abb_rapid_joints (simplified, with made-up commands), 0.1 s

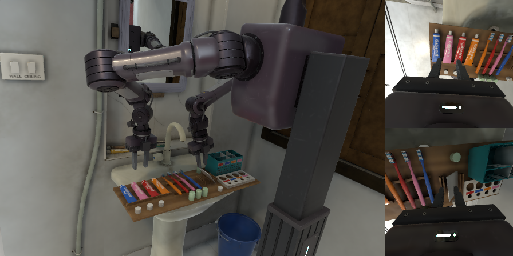R joints 77 -2 -119 80 -73 -9 -3, 378 -18 103, -1 -24 -97, -3 -97 24, 24. L joints 66 60 -94 103 -68 -17 -50, 406 279 141, 0 0 -100, 0 -100 0, 36. Torso joints 830. Base. Camera -432 693 623, 75 -58 -31, -58 -81 11
T_ROB_R: MoveAbsJ [77.3,-1.9,-119.3,80.5,-73.4,-9.2,-2.6], v10, fine, tool0;
T_ROB_R: g_MoveTo 23.7;
T_ROB_L: MoveAbsJ [66.2,59.8,-94.0,103.0,-68.3,-16.9,-49.8], v10, fine, tool0;
T_ROB_L: g_MoveTo 35.7;
Set_torso [829.7];
Set_base [0.0,0.0,0.0];

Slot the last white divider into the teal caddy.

T_ROB_R: MoveAbsJ [76.5,-1.8,-120.2,79.4,-72.3,-9.6,-3.9], v50, fine, tool0;
Set_base [0.0,0.1,0.0];
